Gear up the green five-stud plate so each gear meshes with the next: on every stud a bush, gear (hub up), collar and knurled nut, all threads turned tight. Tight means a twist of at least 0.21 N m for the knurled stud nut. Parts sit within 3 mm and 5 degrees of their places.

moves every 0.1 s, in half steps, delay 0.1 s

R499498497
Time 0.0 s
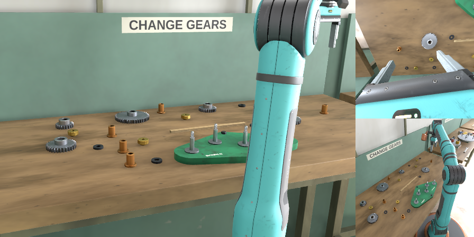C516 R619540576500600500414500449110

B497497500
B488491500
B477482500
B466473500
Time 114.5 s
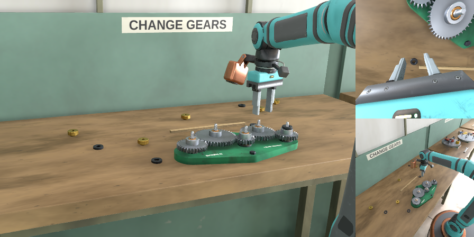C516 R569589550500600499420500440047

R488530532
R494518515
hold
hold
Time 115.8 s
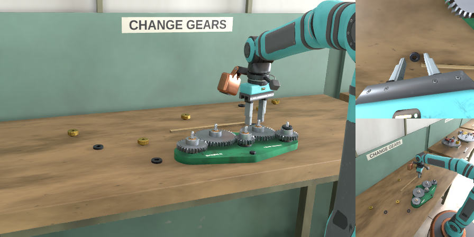C516 R567599556500600500421500439047

hold
hold
R501498498500500500460
R499498497500500500460
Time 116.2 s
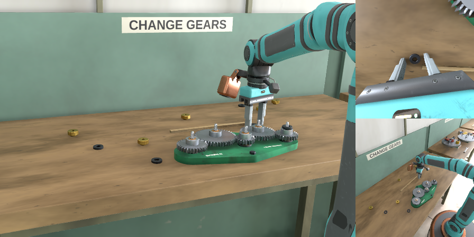C516 R567601556500600500421500439047

R499498497500500500463
hold
hold
hold
R501484498
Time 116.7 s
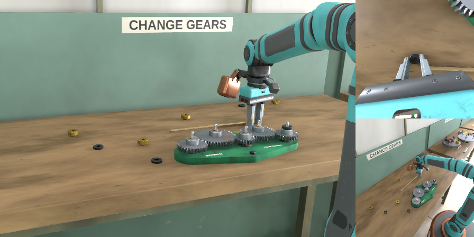C516 R567601556500600500421500439027

R500464496
R498434478500504500500
R495412453500508500500
R489408414500510500500
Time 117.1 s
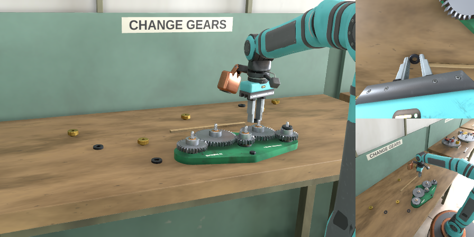C516 R567595554500600500420500440027

R485416380500510500500
R481432357500512500500
R481446351500512500500
R481466362500510500500
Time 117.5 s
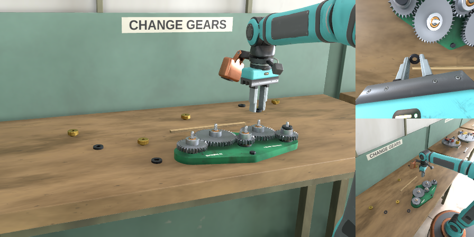C516 R564581533500600501416500446027

R486484383498508499500
R490502417
R494510448
R498512473499502502500
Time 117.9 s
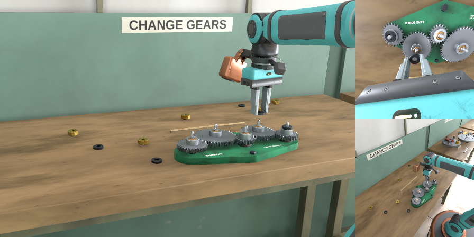C516 R562580518501600500414501449027

hold
R500502494
hold
hold
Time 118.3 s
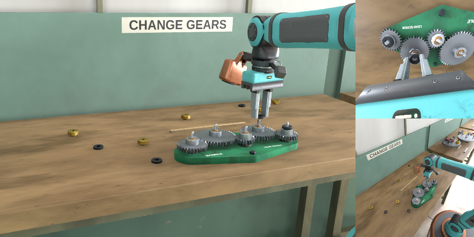C516 R562581517500600500414500449027

R501506498
R501514498
R501524498
R500528500
R500526500
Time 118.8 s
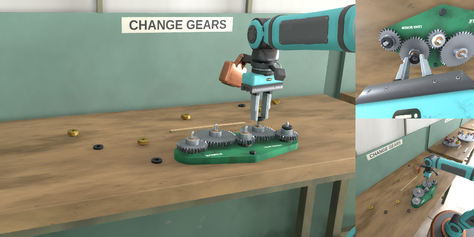C516 R562584517500600500414500449027

R501522498
R501514498
hold
hold
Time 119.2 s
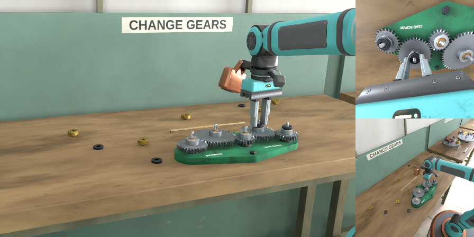C516 R562587517500600500414500449027

hold
R501500498500500500510
R501498498500500500521
hold
hold
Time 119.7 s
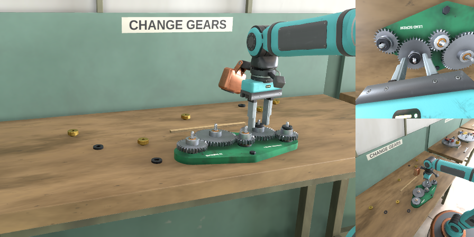C516 R562587517500600500414500449048

hold
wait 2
R501484498
R502470501500498500500
R501446513500484500500
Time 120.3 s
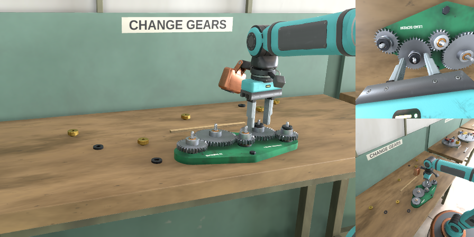C516 R562587517500600500414500449048

R504432534500470500500
R505444575500454500500
R507468612500446500500
R507496640500440500500
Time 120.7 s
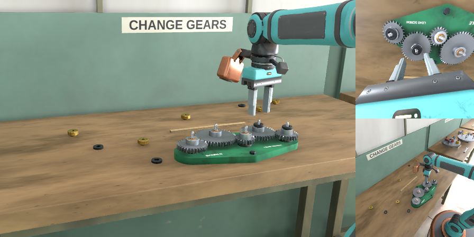C516 R562578522500600500421500438048

R508512654500438500500
R510520656500436500500
R510524656503436499500
R510524656503436499500
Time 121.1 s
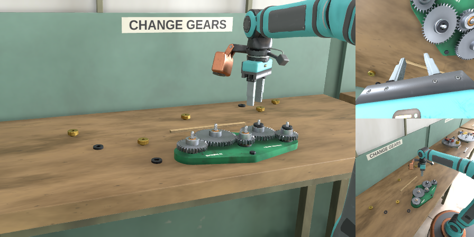C516 R563578545500600499446499416048

R510526656502436501500
R510526656500436500500
R508526656500436500500
R508524656501436498500
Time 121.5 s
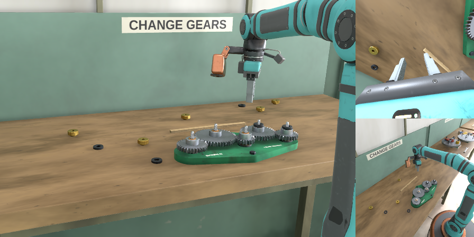C516 R564583570500600500479500402048

R508524656502436501500
R508526649502438501500
R507526640502444501500
R507528619503456499500
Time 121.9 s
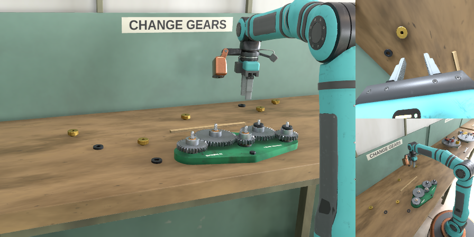C516 R565587598499600499518500402048

R503528596503468499500
R503526563
R501522537
R502514518
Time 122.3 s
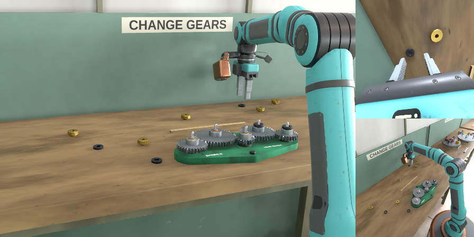C516 R566592612500600500534500406048

R500508506500498500500
hold
hold
hold
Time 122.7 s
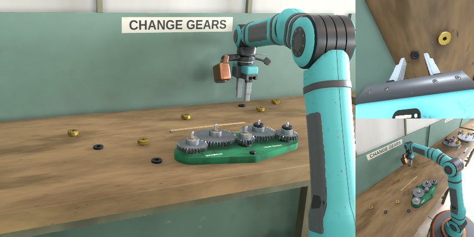C516 R566594615500600500536500407048

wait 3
R498496495
hold
hold
R499496497
hold
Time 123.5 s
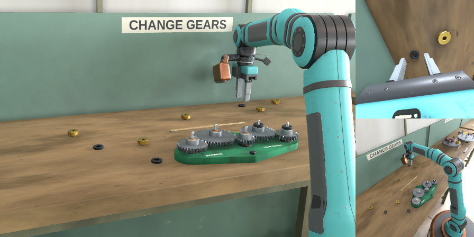C516 R566594615500600500536500407048

hold
R499504497
R499512497
R499524497
R499532497
R499530497
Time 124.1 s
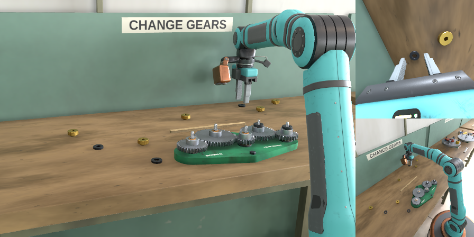C516 R566597615500600500536500407048

R499522497
R499512497
hold
hold
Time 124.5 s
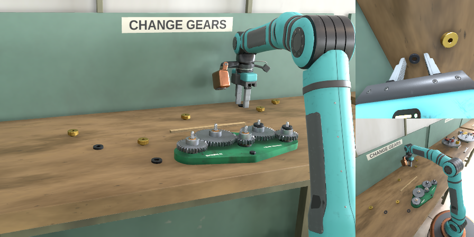C516 R566601615500600500536500407048

R501498498500500500460
R501496498500500500460
R499496497500500500460
R499496497
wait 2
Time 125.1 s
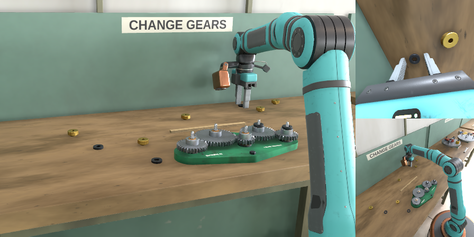C516 R566601615500600500536500407037

R499498497500500500463
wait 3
R499484497
R500468496500502500500
R497442480500514500500
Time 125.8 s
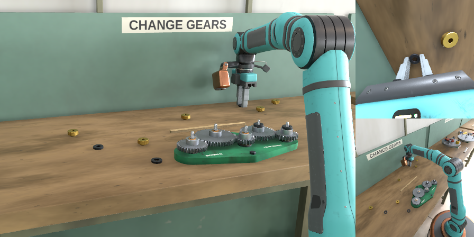C516 R566600615500600500536500407027

R495426459500526500500
R488426420502540501500
R483440384502548501500
R479458356500554500500
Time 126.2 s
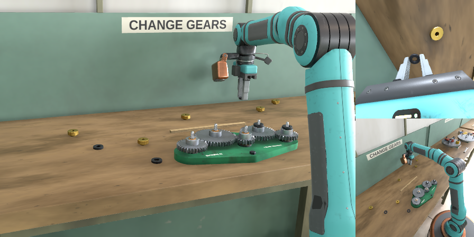C516 R565590608500600500522500402027

R478470343500556500500
R477476340498558499500
R477480339500558500500
R477480339500556500500
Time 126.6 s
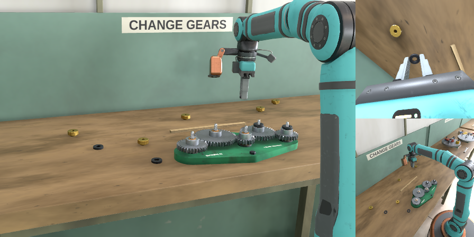C516 R562585587500600500495500400027

R477480339500556500500
R475480338500556500500
R477482339499558502500
R477482339499558502500
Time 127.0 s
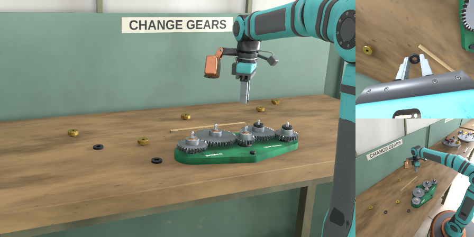C516 R558583561500600501464501407027

R477482339499556502500
R477482339498556499500
R477484340498556499500
R479486346500554500500
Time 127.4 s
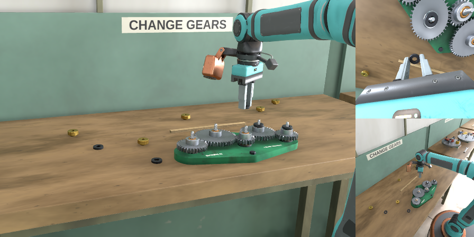C516 R554580533500600501434501425027

R480490355499552502500
R483496373499540502500
R487502396499528502500
R491508425
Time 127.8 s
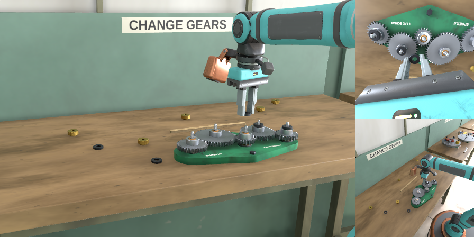C516 R551579512500600501418501443027

R496512451
R498510473
hold
hold
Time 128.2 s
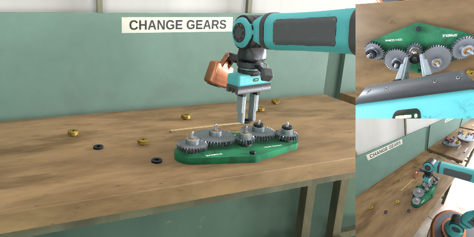C516 R550580503500600500414500449027

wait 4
R502498501
hold
hold
hold
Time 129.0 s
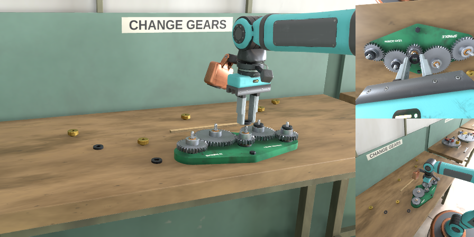C516 R550581503500600500414500449027

hold
R503506499
R503516497
R503524497
R501528498500502500500
R501528498
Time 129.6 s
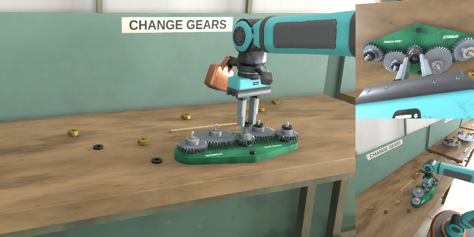C516 R550583503500600500414500449027

R501524498
R501514498500500500500
hold
hold
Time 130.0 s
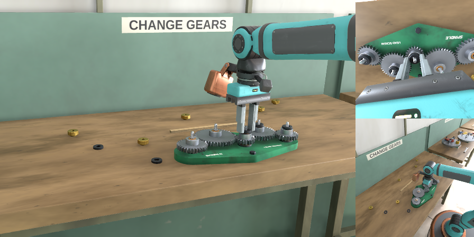C516 R550587503500600500414500449027

hold
R501500498500500500510
R501498498500500500521
hold
hold
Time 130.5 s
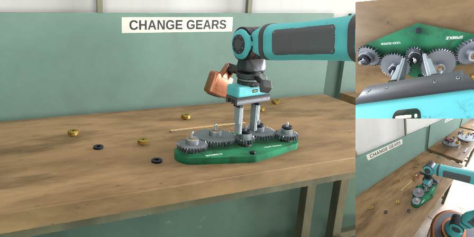C516 R550587503500600500414500449048

hold
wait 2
R503484499
R499468497
R482442491
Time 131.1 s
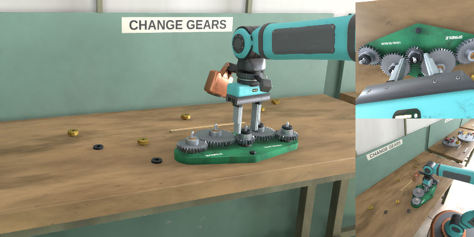C516 R550585503500600500414500449048

R457428483
R420440469
R386464457
R360490447
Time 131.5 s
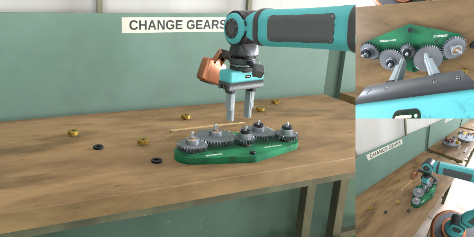C516 R540576499500600500414500449048

R348504445
R343512441
R343516441
R347524442
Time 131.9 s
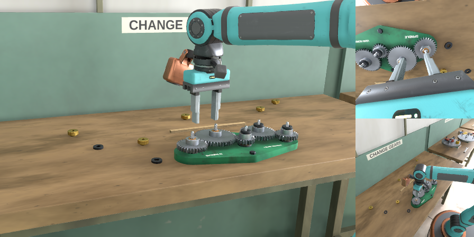C516 R516578490501600500414501449048

R356532446
R380544455
R411554465
R445552476
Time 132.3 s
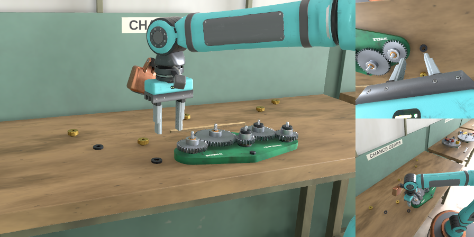C516 R497583484501600500414501449048

R471542486
R488526493
hold
hold
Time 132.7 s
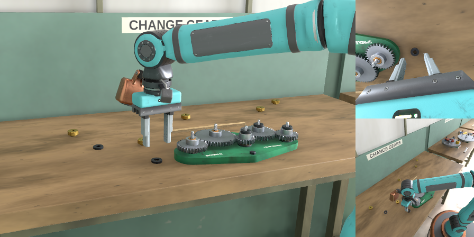C516 R492589481500600500414500449048

hold
hold
R503510499
R503524499
R503542499
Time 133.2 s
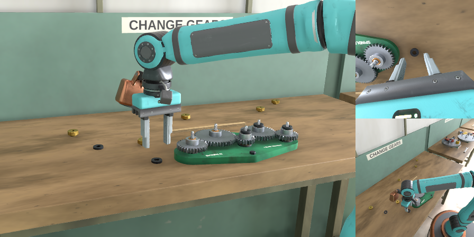C516 R492590481500600500414500449048

R503554499
R503550499
R503540499
R503522499
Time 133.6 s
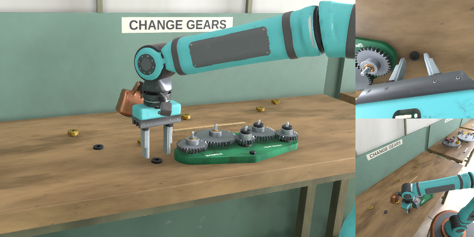C516 R492598481500600500414500449048

hold
hold
R501500498500500500460
R501498498500500500460
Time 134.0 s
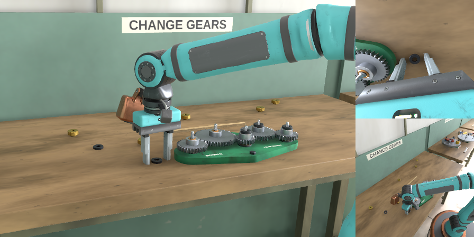C516 R492601481500600500414500449048

R501498498500500500460
R503498499500500500490
R503498499500500500490
R503498499500500500490
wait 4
R503486499
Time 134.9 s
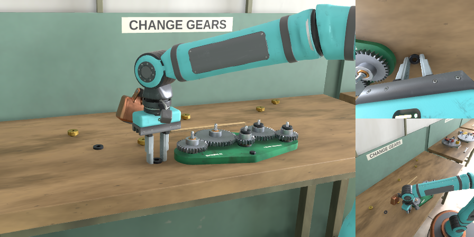C516 R492601481500600500414500449027

R503470499
R503442499
R504416500
R525400508
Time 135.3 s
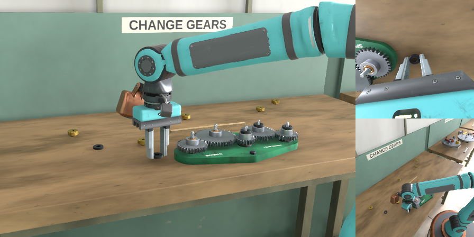C516 R492596481500600500414500449027

R552398516
R582418528
R599444532
R599474532
